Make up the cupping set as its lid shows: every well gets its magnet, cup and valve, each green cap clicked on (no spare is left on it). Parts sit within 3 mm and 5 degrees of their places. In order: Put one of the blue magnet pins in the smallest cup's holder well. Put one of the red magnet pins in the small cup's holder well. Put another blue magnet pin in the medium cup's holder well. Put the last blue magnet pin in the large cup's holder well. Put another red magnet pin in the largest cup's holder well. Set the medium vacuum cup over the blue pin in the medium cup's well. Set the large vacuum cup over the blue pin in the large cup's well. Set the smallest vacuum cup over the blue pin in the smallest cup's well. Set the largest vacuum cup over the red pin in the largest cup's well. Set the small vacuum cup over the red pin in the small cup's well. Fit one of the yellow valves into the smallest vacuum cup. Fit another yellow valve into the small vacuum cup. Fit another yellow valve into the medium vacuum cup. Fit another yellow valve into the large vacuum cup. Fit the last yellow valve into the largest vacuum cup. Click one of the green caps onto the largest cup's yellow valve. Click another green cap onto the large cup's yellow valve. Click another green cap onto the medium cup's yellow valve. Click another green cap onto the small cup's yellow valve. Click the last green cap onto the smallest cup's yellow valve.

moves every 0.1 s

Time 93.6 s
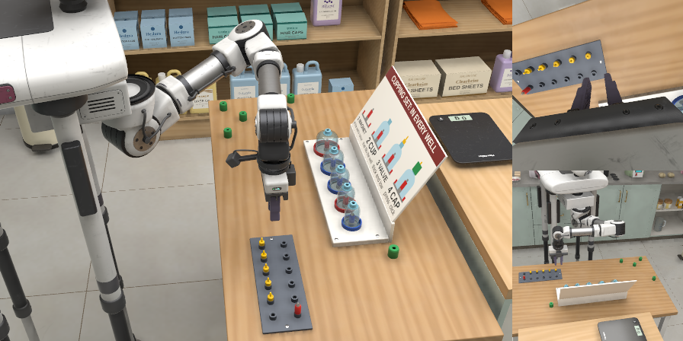C538 R506726500500600500490500600025e496665591

R476525484e511502486
R487522491
R495515497
R499508499
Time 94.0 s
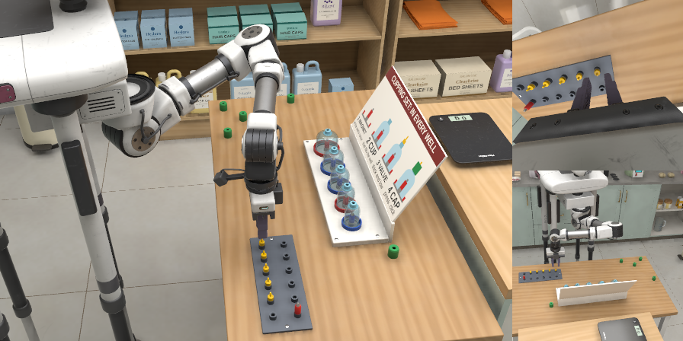C538 R501734497500600500490500600025e500666587

R500502500
hold
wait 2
R500505500
R500510500
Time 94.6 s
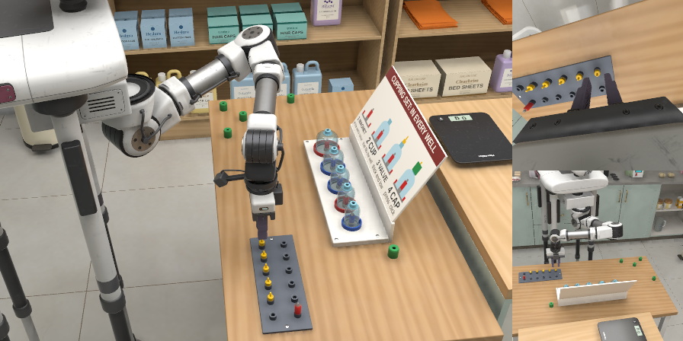C538 R501735497500600500490500600025e500667587

R500516499
R500518499
R500515500
R500510500
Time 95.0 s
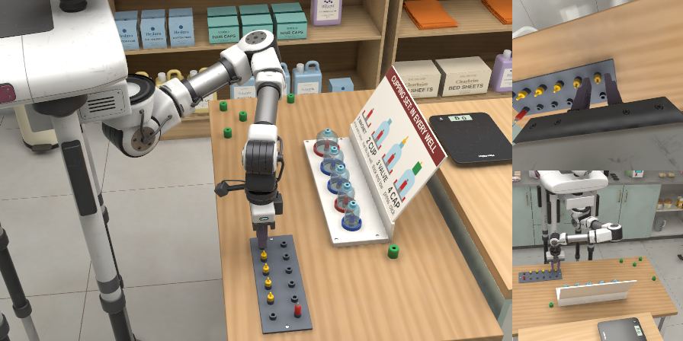C538 R501741497500600500490500600025e501669586

R500505500
hold
hold
R500500500500500500475
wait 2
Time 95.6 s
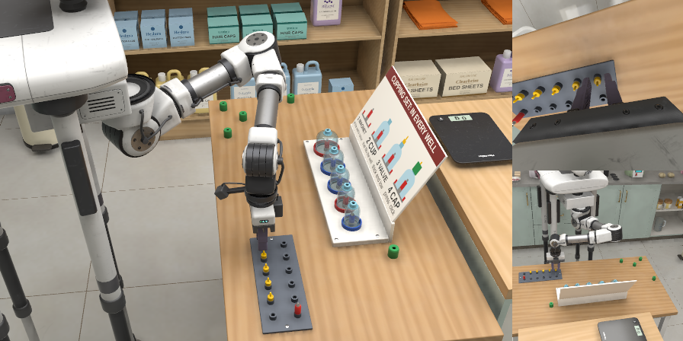C538 R501743497500600500490500600025e501670586

hold
hold
hold
R500496500
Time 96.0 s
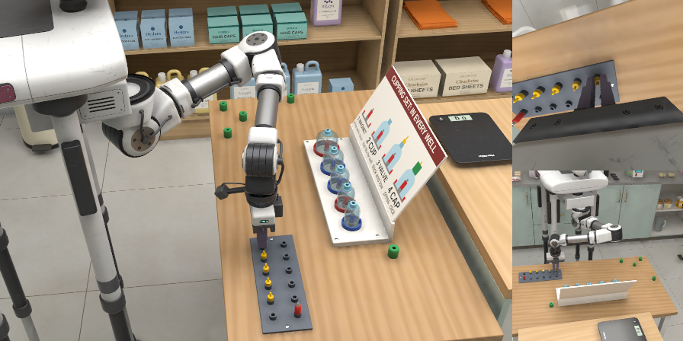C538 R501743497500600500490500600011e501670586

R500489500
R503478501
R508466503
R517460505
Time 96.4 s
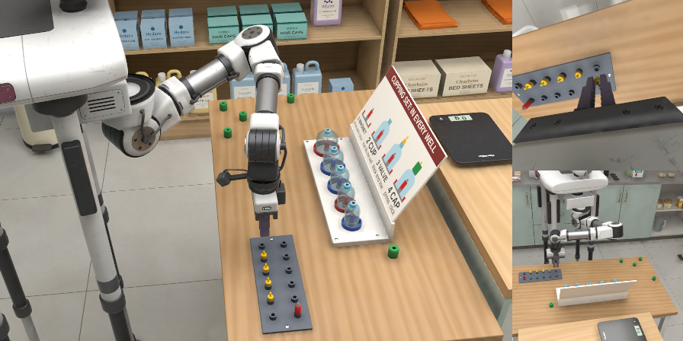C538 R503732498500600500490500600011e499666587

R529462509
R539469512
R544475513
R547480514
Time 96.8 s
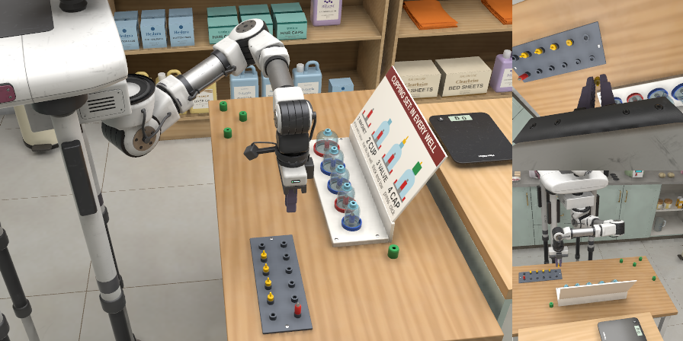C538 R519720502499600500490500600011e497663590

R548484514
R549489515
R550494515
R549499515
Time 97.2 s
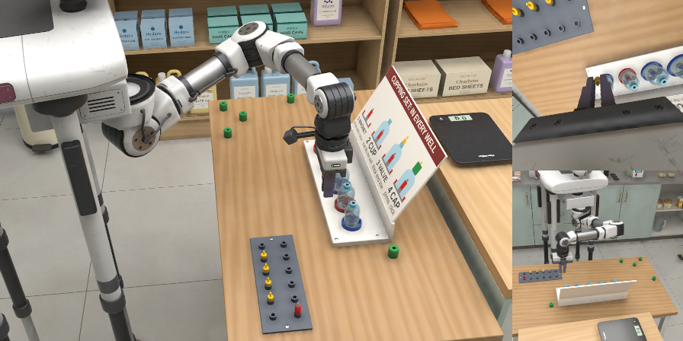C538 R540716509499600500490500600011e498665589

R546505514
R536510510
R522514506
R510512502
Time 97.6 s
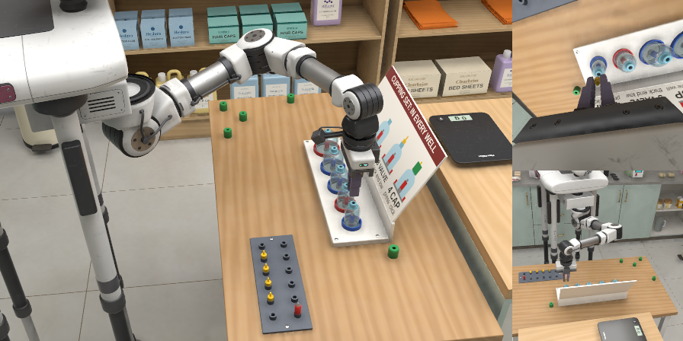C538 R552720512500600500490500600011e501668586

R503507501
hold
hold
R500500500
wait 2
R500504500
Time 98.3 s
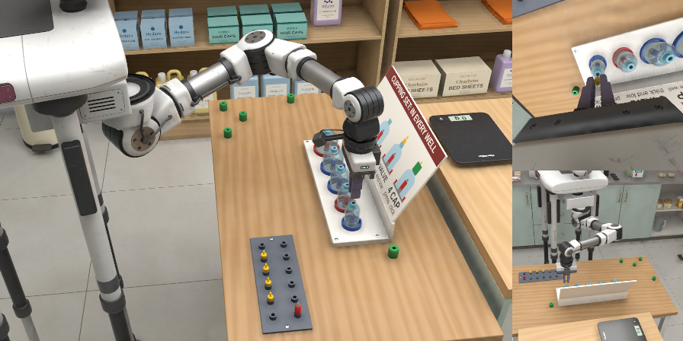C538 R553721513500600500490500600011e501669586

R500509500
R500511500
R501510500
R501509500
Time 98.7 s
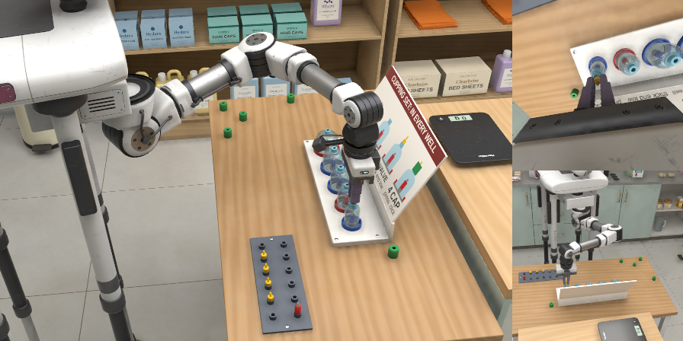C538 R553725513500600500490500600011e501671586

R500507500
R500504500
R500501500
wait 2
R500500500500500500511
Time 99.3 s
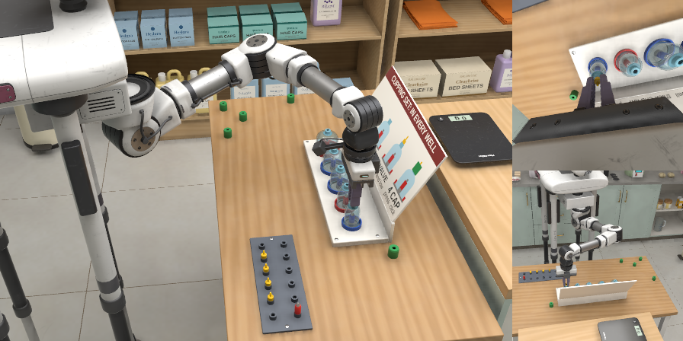C538 R553727512500600500490500600011e502672587

hold
hold
hold
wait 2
R500496500
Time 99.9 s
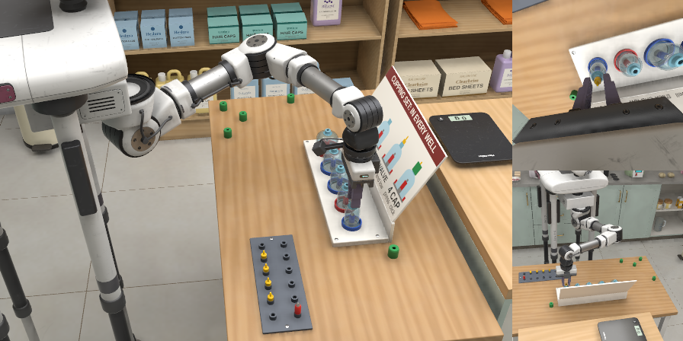C538 R553727512500600500490500600022e502672586

R499489500
R493481496500500500504
R481474490
R468476484
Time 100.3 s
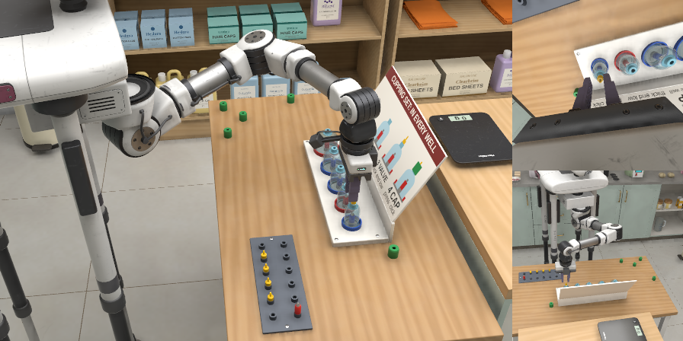C538 R550720511500600500490500600022e501668586

R458483480
R454493477
R453500476
R452505476e500492495
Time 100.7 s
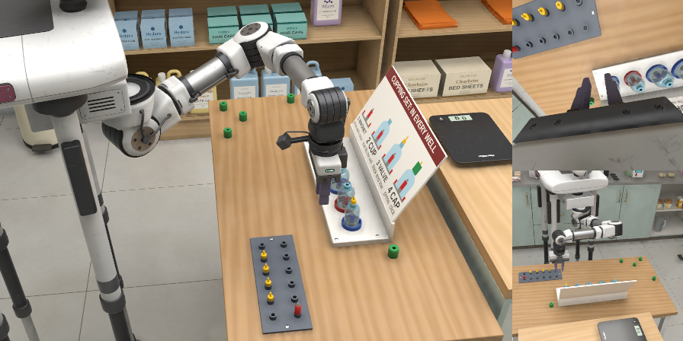C538 R531715502500600500490500600026e499663586

R453510476e502493492
R454515477
R456520478
R461525480
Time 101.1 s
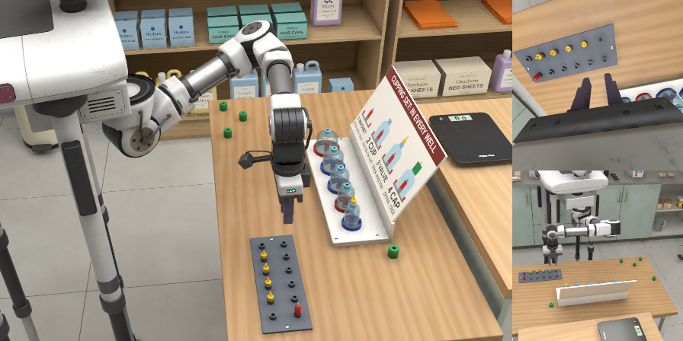C538 R514720493500600500490500600026e501661582

R467530484
R477530488
R488525494
R496516498
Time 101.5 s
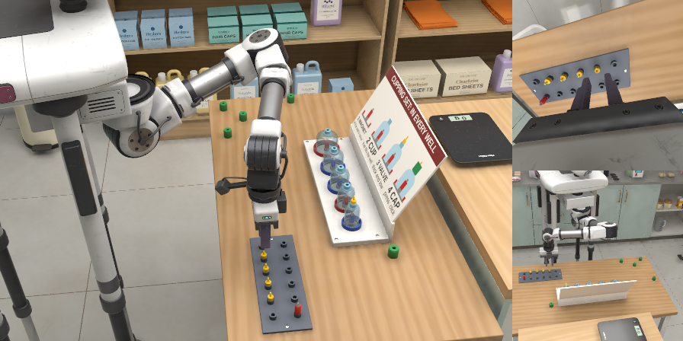C538 R502733487500600500490500600026e505664577

R499507500
R500502500
hold
hold
hold
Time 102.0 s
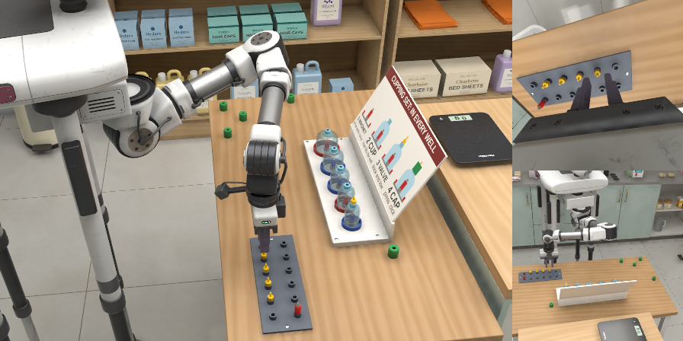C538 R502735487500600500490500600026e505665577

R500505499
R500510499
R500516500
R500519500
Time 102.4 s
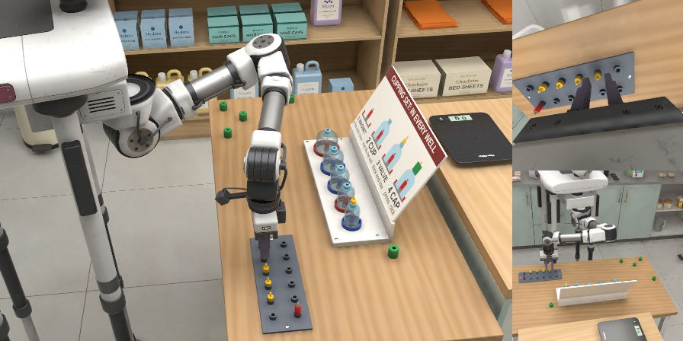C538 R502738487500600500490500600026e506667576

R500516500
R500510500
R500505500
hold
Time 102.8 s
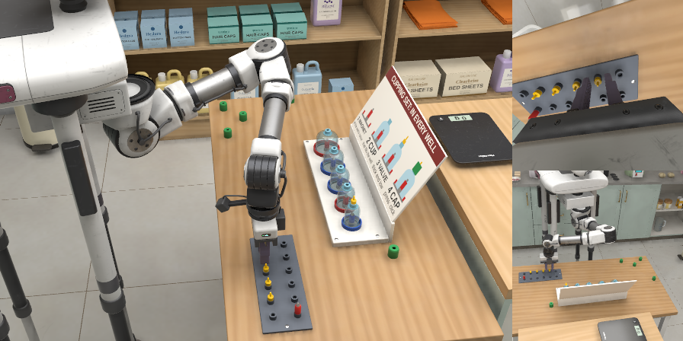C538 R502743487500600500490500600026e507669576

hold
R500499500500500500474
hold
hold
hold
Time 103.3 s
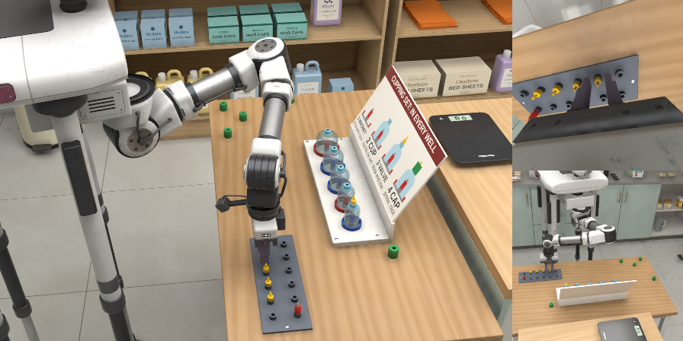C538 R502743487500600500490500600026e507669576

hold
hold
R500499500
R500493500
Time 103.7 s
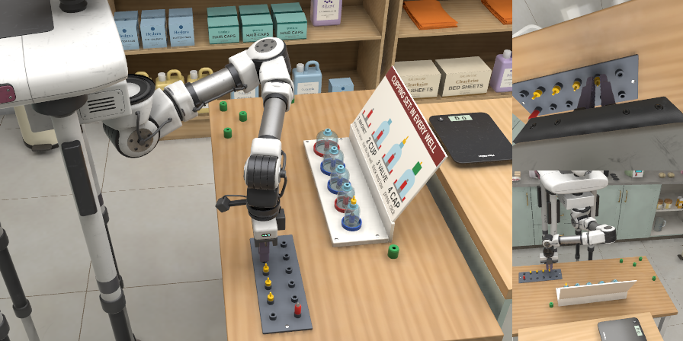C538 R502743487500600500490500600011e507669576

R501485501
R504472504
R509462508
R518461516
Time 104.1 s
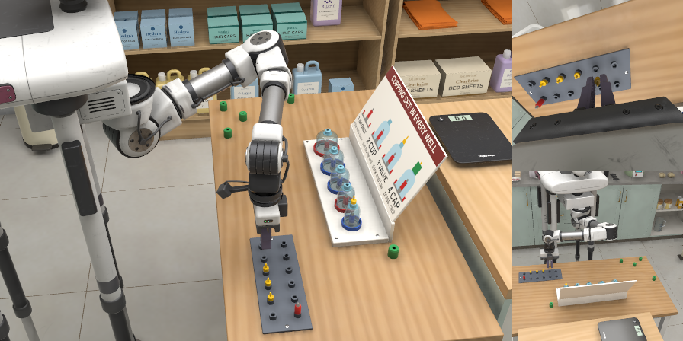C538 R503733488500600500490500600011e504665578

R527465523
R533471528
R536477531
R538482532
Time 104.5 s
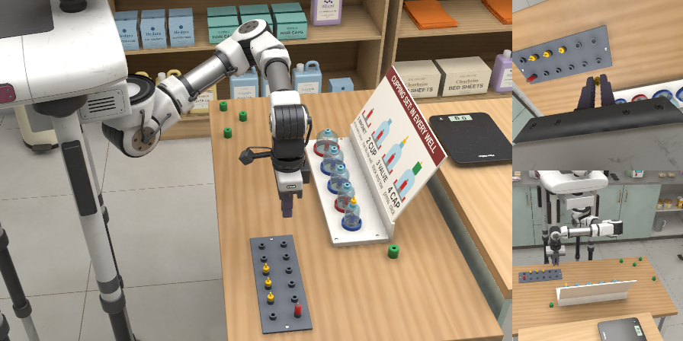C538 R514721497500600500490500600011e498663588

R539485533
R539489533
R539492534
R540496534
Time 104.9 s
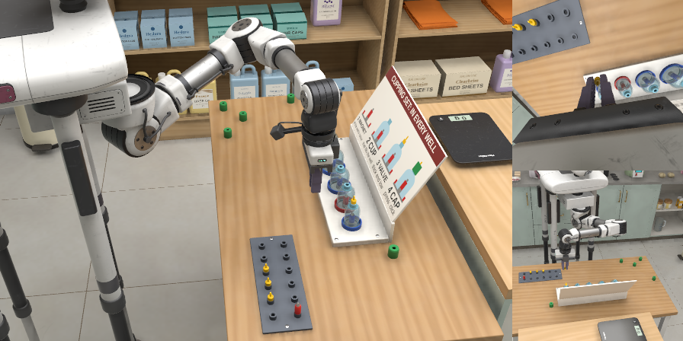C538 R530715511499600500490500600011e494664594

R540499534
R538505531
R533510528
R522514520
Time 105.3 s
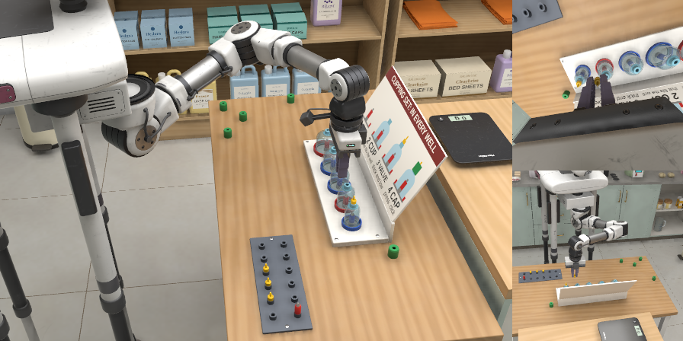C538 R547716525499600500490500600011e493668596

R512515510
R505510503
hold
R500500500
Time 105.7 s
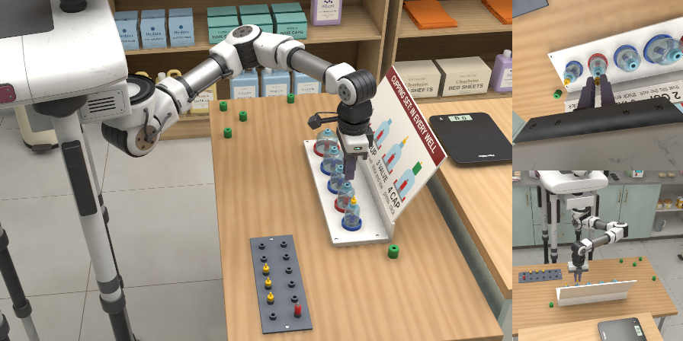C538 R551721529500600500490500600011e493670597

hold
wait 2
R500505500
R499509500
R499511500
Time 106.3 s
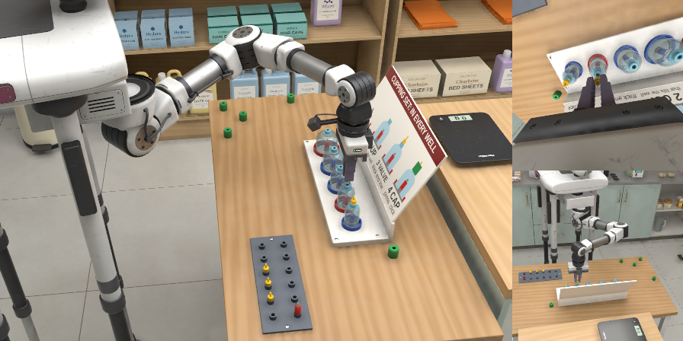C538 R551722529500600500490500600011e493671597

R500511500
R500510500
R500507500
R500504500
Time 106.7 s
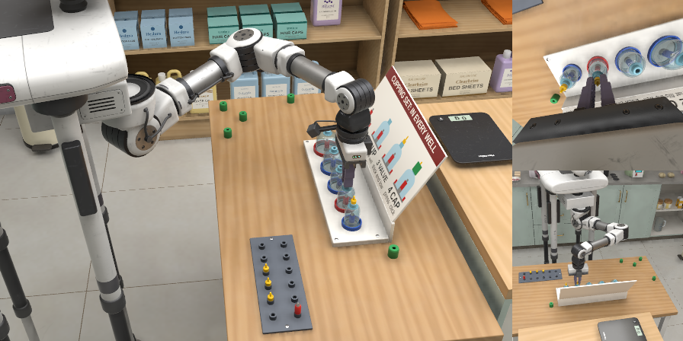C538 R551726529500600500490500600011e493673598

hold
hold
hold
R500500500500500500510
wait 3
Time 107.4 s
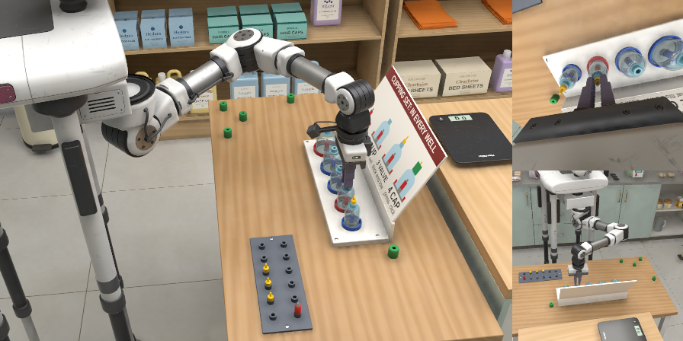C538 R551727529500600500490500600016e493673598

hold
hold
R500496500
R500488500
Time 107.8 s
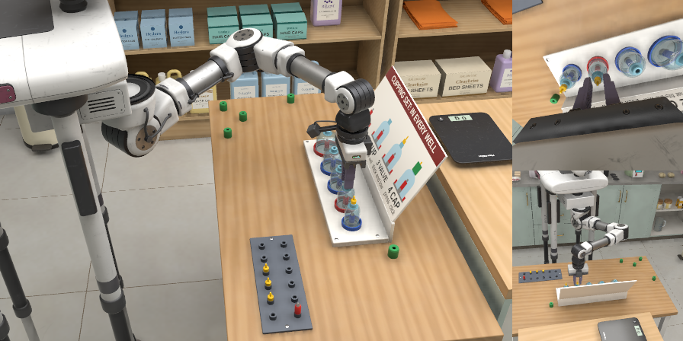C538 R551726529500600500490500600021e493673598

R494480494500500500505
R484473483
R474475472
R468482465e503483489
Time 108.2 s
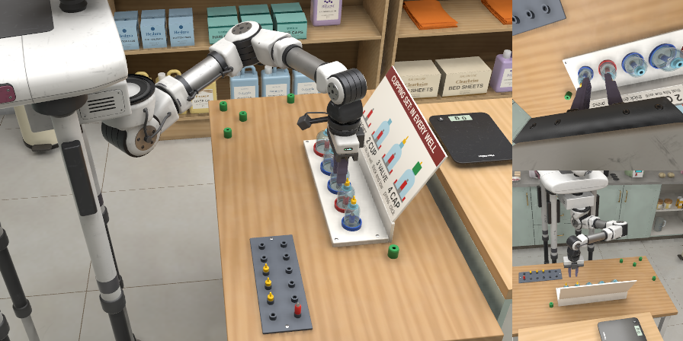C538 R544716521500600500490500600026e493668596

R464491462e505486487
R463496460e507488485
R462501460
R463504460
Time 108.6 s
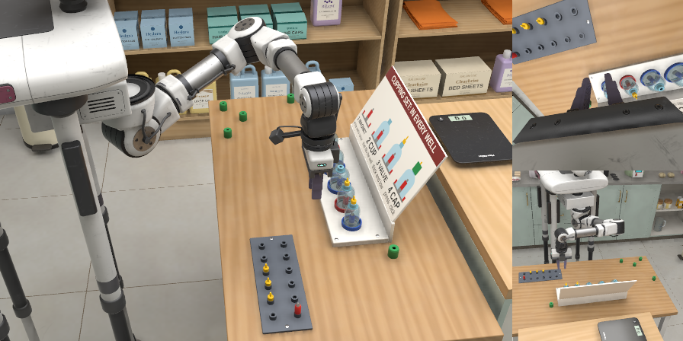C538 R528715504500600500490500600026e496662590

R463508460
R464511460
R464515461
R465520463
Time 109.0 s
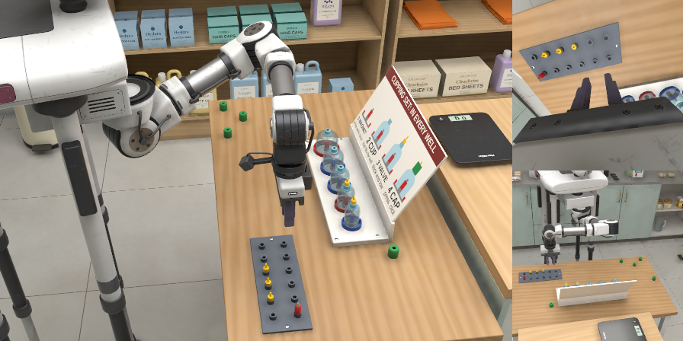C538 R513720488500600500490500600026e502660579

R469525466
R474530471
R481530480
R489525489
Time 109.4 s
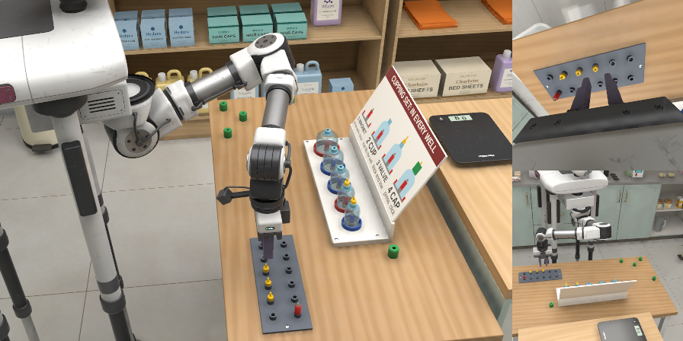C538 R503732478500600500490500600026e508663568

R496516496
R499508499
hold
hold
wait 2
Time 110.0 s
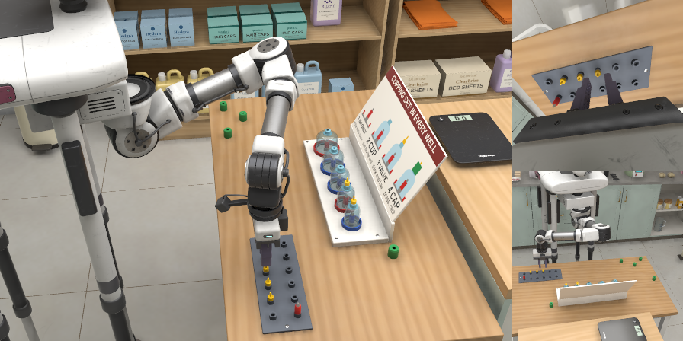C538 R503735477500600500490500600026e509665566

R501505500
R501511500
R500516500
R500518500
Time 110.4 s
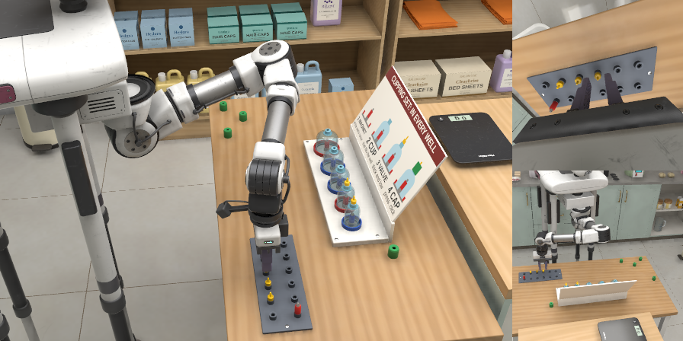C538 R503739477500600500490500600026e510666566

R500515500
R500511500
hold
hold
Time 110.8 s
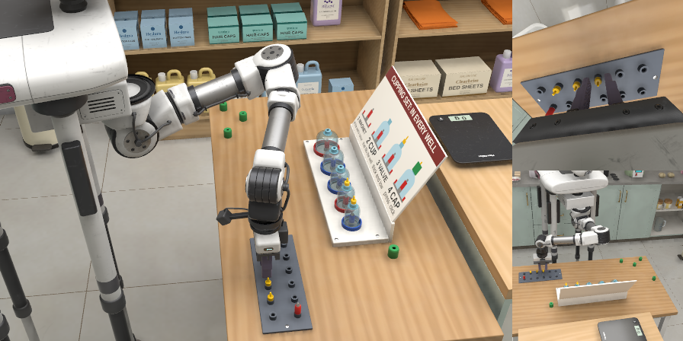C538 R503743477500600500490500600026e510669565

hold
R501500500500500500474
hold
R500500500
hold
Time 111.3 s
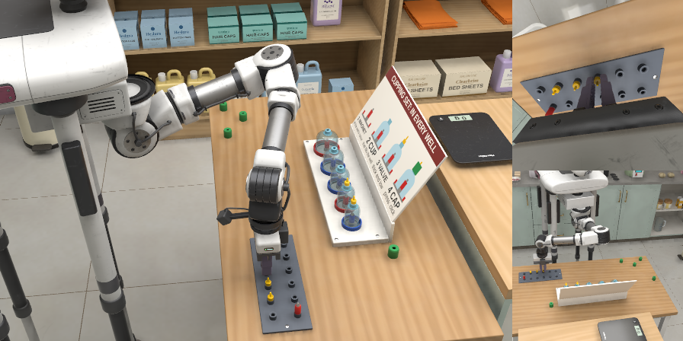C538 R503743477500600500490500600012e510669565

hold
hold
R500496500
R500488500
R502477504
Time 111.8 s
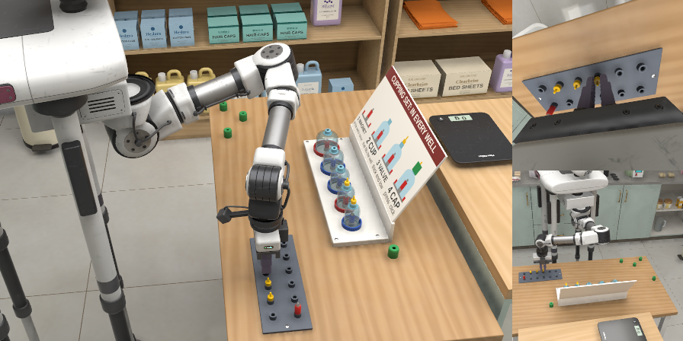C538 R503741477500600500490500600011e510668566

R507465511
R514460521
R520464531
R525472538
